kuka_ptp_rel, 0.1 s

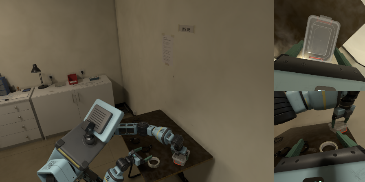R joints 60 -16 -45 111 -163 54 -7, 482 217 127, 50 86 -10, 87 -50 0, 110. L joints 130 23 -86 46 -113 99 98, 722 341 65, 6 36 -93, 98 -21 -1, 101. Torso joints 218. Camera 886 -737 1084, -38 84 -39, 92 39 -7

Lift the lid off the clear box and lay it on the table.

R: PTP_REL {A1 1.35, A2 0.44, A3 0.05, A4 -1.35, A5 0.73, A6 -0.91, A7 0.58}
L: PTP_REL {A1 1.11, A2 0.23, A3 0.20, A4 0.57, A5 0.32, A6 1.28, A7 -0.08}
L: GRIP(91.6)
